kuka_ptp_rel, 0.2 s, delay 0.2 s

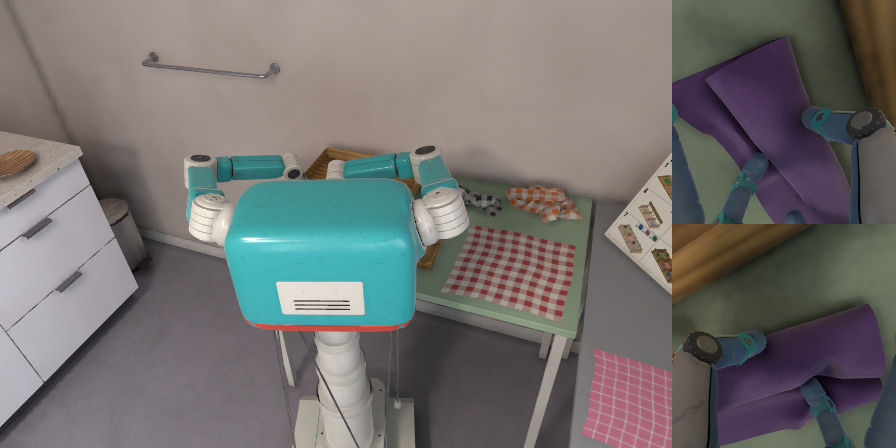R joints 81 16 -85 81 61 -81 -94, 494 -13 24, 32 -12 -94, -95 0 -33, 40, tips 0 -26 123, 96 0 108, 0 27 123, -94 0 111. L joints 74 42 -82 91 66 -61 -111, 543 141 25, 32 -12 -94, 95 0 32, 40, tips 0 26 123, 96 0 109, 0 -27 123, -92 0 112. Torso joints 426. Base. Camera -897 -175 1095, 77 12 -62, 9 -99 -9

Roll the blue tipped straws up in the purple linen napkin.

R: PTP_REL {A1 0.21, A2 0.14, A3 0.15, A4 0.37, A5 0.17, A6 -0.28, A7 0.13}
R: GRIP(39.7)
L: PTP_REL {A1 0.17, A2 0.28, A3 0.12, A4 0.28, A5 0.22, A6 -0.17, A7 -0.06}
L: GRIP(39.8)
L: SET_ring({ring_x -1.1, ring_y 0.0, ring_z -1.0})
